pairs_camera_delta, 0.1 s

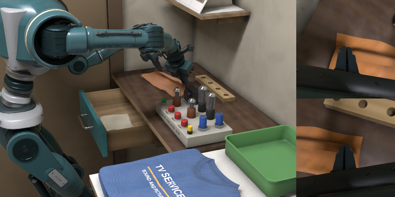R 158 -72 1925, 32 62 71, 78 25 -57, 2. L 49 -145 2086, 42 67 61, 55 35 -76, 2. Base. Camera 1567, -1 -91 -41

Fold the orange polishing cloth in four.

R: position x=-10 y=-10 z=-11 rotation rx=+0.4 ry=+0.1 rz=-0.3 grip=-1 | L: position x=-12 y=-10 z=-12 rotation rx=+0.4 ry=+0.4 rz=-0.9 grip=-2 | base forward=+0 left=+0 turn_left=+0.0
